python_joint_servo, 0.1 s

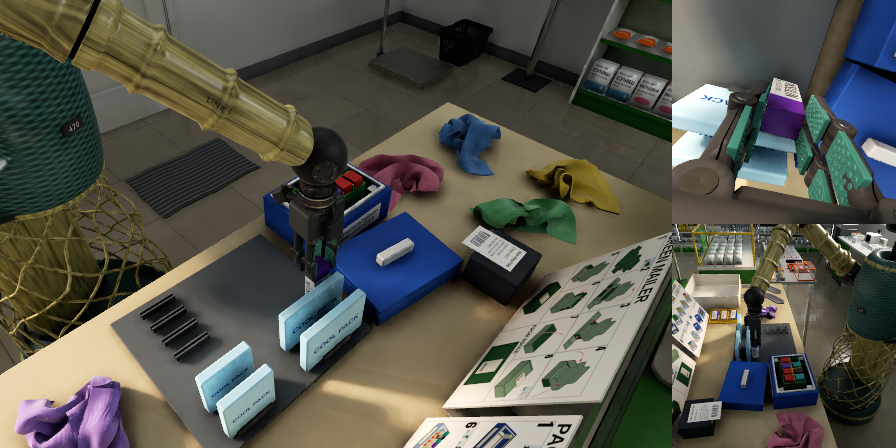R joints 134 14 24 92 -34 -52 61, 815 -151 135, 1 0 -100, 51 86 0, 35. Torso joints 597. Base. Camera 968 -676 756, -16 70 -69, 96 28 6
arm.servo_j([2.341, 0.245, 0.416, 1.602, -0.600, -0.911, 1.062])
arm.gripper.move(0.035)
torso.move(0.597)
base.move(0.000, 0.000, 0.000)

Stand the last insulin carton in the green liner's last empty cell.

arm.servo_j([2.389, 0.254, 0.434, 1.584, -0.580, -0.981, 1.047])
arm.gripper.move(0.029)
